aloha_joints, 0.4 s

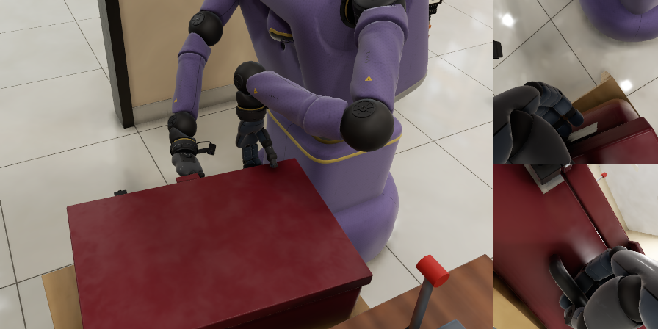R joints 74 -18 -97 33 16 16 31, 591 250 49, 33 54 -77, 8 80 60, 0, tips 16 38 102, 26 45 104, 7 45 104. L joints 89 53 -91 131 60 -99 -3, 430 294 139, -4 79 -61, -17 59 79, 49, tips 16 -8 106, 26 -72 106, 7 -72 106. Torso joints 99. Camera 879 999 875, -37 -65 -66, -89 46 5
[1.545, 0.934, -1.591, 2.279, 1.050, -1.733, -0.060, 0.59, 0.016, -0.008, 0.106, 0.026, -0.072, 0.106, 0.007, -0.072, 0.106, 1.288, -0.307, -1.697, 0.579, 0.285, 0.277, 0.548, 0.00, 0.016, 0.038, 0.102, 0.026, 0.045, 0.104, 0.007, 0.045, 0.104, 0.099]

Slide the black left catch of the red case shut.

[1.554, 0.916, -1.580, 2.232, 1.046, -1.728, -0.079, 0.61, 0.016, -0.007, 0.106, 0.026, -0.073, 0.107, 0.007, -0.074, 0.107, 1.286, -0.292, -1.678, 0.638, 0.286, 0.246, 0.532, 0.00, 0.022, 0.065, 0.086, 0.026, 0.028, 0.092, 0.007, 0.037, 0.100, 0.099]
